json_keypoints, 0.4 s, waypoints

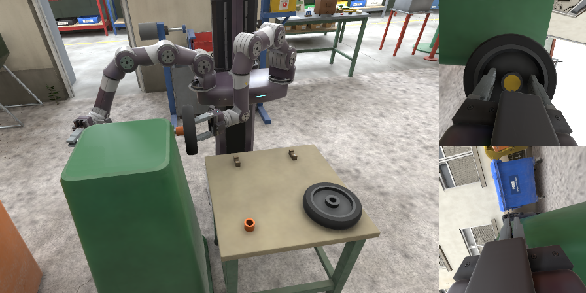R 354 -713 209, 97 -26 0, 0 0 -100, 7. L 356 -251 208, 43 -90 -1, 1 -1 100, 71. Base. Camera 1250 -263 769, -80 10 -59, 14 99 -3
{"right": {"points": [237.6, -682.7, 208.9, 353.6, -713.4, 222.6, 353.6, -713.4, 195.3]}, "left": {"points": [304.4, -142.7, 209.1, 356.6, -251.2, 253.6, 355.4, -250.8, 162.2]}, "base": [0.0, 0.0, 0.000]}

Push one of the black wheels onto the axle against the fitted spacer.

{"right": {"points": [236.8, -689.0, 252.2, 353.1, -718.3, 266.5, 353.2, -718.2, 237.9]}, "left": {"points": [305.9, -123.4, 209.2, 357.1, -232.3, 254.0, 356.2, -231.9, 162.3]}, "base": [0.3, -0.4, 0.001]}
